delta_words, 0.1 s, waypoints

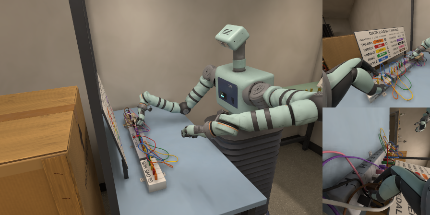R -198 649 1204, -61 77 -19, 30 0 -96, 8, tips 13 25 103, 13 54 104, 5 36 62. L 93 478 780, -19 77 61, 98 21 3, 16, tips 13 -19 105, 13 -60 105, 5 -36 62. Base. Camera 1535, -2 40 92, 100 5 0

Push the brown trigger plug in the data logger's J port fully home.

R left 1 tipaway 0 open 11t501491501i499507501m500500500 L left 1 tipaway 0 open 1t500501500i501500500m500500499 B500500500
